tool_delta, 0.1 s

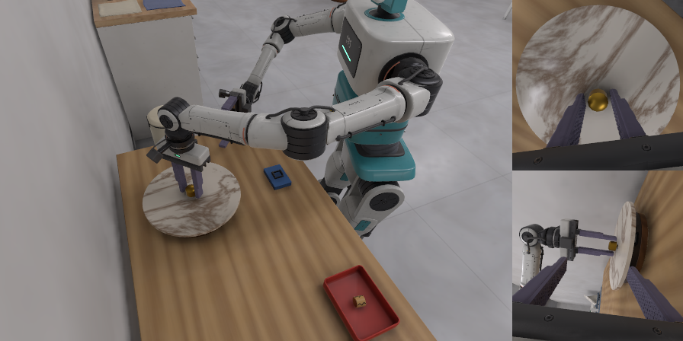R -108 627 812, -32 0 -95, 0 100 0, 100. L -183 672 597, 0 100 0, -91 0 42, 41. Base. Camera 746, 0 71 71, 100 0 0

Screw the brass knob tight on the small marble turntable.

R500500500 L500500500500499459500 B500500500
